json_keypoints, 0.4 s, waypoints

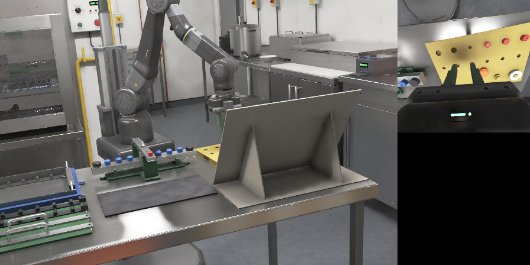R 465 198 86, 1 -1 -100, 19 98 -1, 31. Base. Camera 1858 -686 524, -85 47 -26, 50 86 -8
{"arm": {"points": [464.7, 199.1, 205.7, 460.5, 172.9, 85.9, 470.3, 223.4, 85.6]}, "base": [0.0, 0.0, 0.000]}

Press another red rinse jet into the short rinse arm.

{"arm": {"points": [443.9, 270.6, 190.5, 439.5, 245.3, 70.5, 449.3, 295.8, 70.5]}, "base": [0.0, -0.1, 0.000]}
